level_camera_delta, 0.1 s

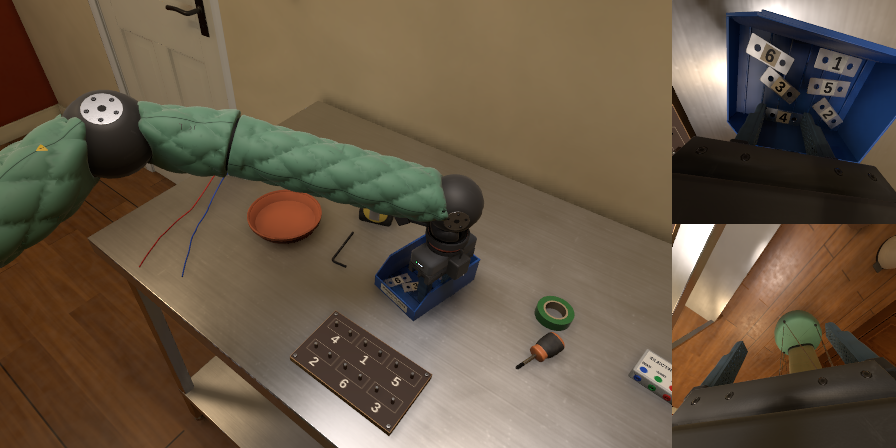R -112 458 43, 0 100 0, 29 0 -96, 110. L 175 683 550, 0 100 0, 80 0 60, 49. Camera 706, -1 69 73, 100 1 0

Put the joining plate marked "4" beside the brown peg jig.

R500500500500500500500 L499465500500500500492
